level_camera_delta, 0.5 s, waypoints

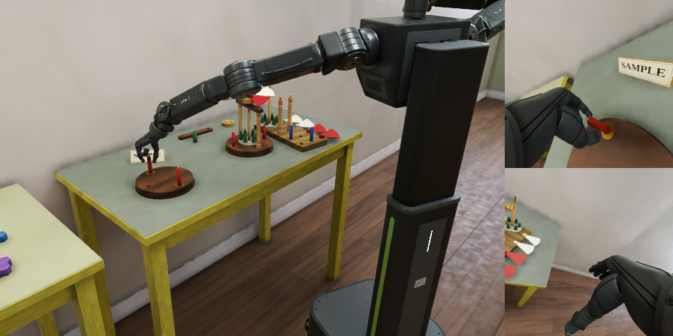R 575 260 1660, 0 100 0, -30 0 96, 81, tips 13 -10 103, 18 89 104, 3 90 105, -11 90 102, -24 88 86. L -360 598 1298, 0 100 0, 99 0 -12, 15, tips 13 -20 104, 13 -59 105, 6 -37 61, -8 -34 54, -18 -33 48. Base. Camera 1521, 0 44 90, 100 0 0

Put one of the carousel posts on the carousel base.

R500500500500500500500 L507458512501505500501t500501500i500500500m500500501r500500502l500501502
